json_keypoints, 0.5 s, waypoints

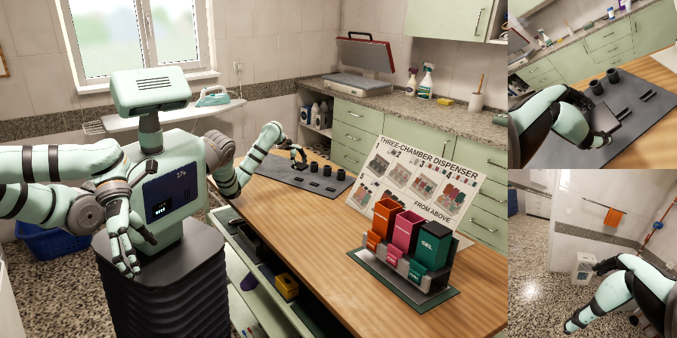R 349 -261 339, 43 19 -88, 59 -80 11, 81, tips 13 -10 103, 18 89 104, 3 90 105. L 85 672 101, 34 -3 -94, -9 -100 0, 45, tips 14 -11 105, 16 -69 105, 3 -69 105. Base. Camera 853 -536 760, -59 69 -43, 77 64 -3
{"right": {"points": [297.0, -284.3, 444.7, 319.1, -220.6, 333.4, 378.1, -301.3, 344.4], "thumb": [12.6, -10.3, 103.3], "index": [17.8, 89.0, 104.3], "middle": [3.4, 89.6, 105.3]}, "left": {"points": [44.6, 676.4, 213.7, 82.2, 640.0, 100.9, 88.1, 705.0, 100.8], "thumb": [13.6, -11.3, 104.7], "index": [16.5, -69.3, 105.3], "middle": [2.6, -69.1, 105.1]}, "base": [0.0, 0.0, 0.000]}

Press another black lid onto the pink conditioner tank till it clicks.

{"right": {"points": [297.0, -284.5, 444.8, 319.2, -220.6, 333.7, 378.2, -301.3, 344.5]}, "left": {"points": [181.7, 658.2, 227.1, 220.7, 628.7, 114.7, 225.5, 679.0, 114.5], "thumb": [14.6, -52.3, 89.7], "index": [16.7, -41.3, 98.4], "middle": [3.4, -51.6, 100.3]}, "base": [0.4, -0.2, 0.000]}
